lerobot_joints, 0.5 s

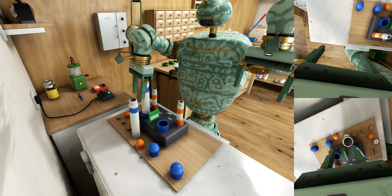R joints 124 16 -103 75 139 -106 107, 578 -85 246, 17 -4 -99, -29 -96 -1, 53. L joints 139 59 -99 112 160 -126 83, 424 279 311, 9 -3 -100, -27 -96 1, 110. Torso joints 285. Camera 940 298 516, -64 -59 -49, -67 74 -4
{"right_j1.pos": 124.3, "right_j2.pos": 16.2, "right_j3.pos": -103.3, "right_j4.pos": 75.4, "right_j5.pos": 138.5, "right_j6.pos": -105.8, "right_j7.pos": 107.3, "right_grip.pos": 48, "left_j1.pos": 139.0, "left_j2.pos": 58.9, "left_j3.pos": -99.1, "left_j4.pos": 111.5, "left_j5.pos": 159.7, "left_j6.pos": -126.1, "left_j7.pos": 83.1, "left_grip.pos": 100, "t1.pos": 285.1}

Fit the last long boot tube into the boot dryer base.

{"right_j1.pos": 123.0, "right_j2.pos": 18.1, "right_j3.pos": -104.3, "right_j4.pos": 74.1, "right_j5.pos": 136.5, "right_j6.pos": -105.1, "right_j7.pos": 106.7, "right_grip.pos": 48, "left_j1.pos": 139.0, "left_j2.pos": 58.9, "left_j3.pos": -99.1, "left_j4.pos": 111.5, "left_j5.pos": 159.7, "left_j6.pos": -126.1, "left_j7.pos": 83.1, "left_grip.pos": 100, "t1.pos": 285.1}
